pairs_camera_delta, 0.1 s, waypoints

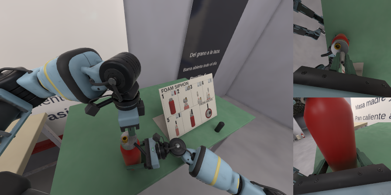R -73 261 433, -98 20 4, -9 -61 79, 76. L -52 111 337, 0 80 61, -20 -59 78, 15. Base. Head 12 37. Camera 524, 0 -80 -60

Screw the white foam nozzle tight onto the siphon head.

R: position x=+1 y=+0 z=+0 rotation rx=+0.4 ry=-0.2 rz=+0.1 grip=-12 | L: position x=+0 y=-1 z=-1 rotation rx=+0.1 ry=-0.4 rz=-0.2 grip=+10 | base forward=+0 left=+0 turn_left=+0.0 | head pan=-0.1 tilt=+0.0
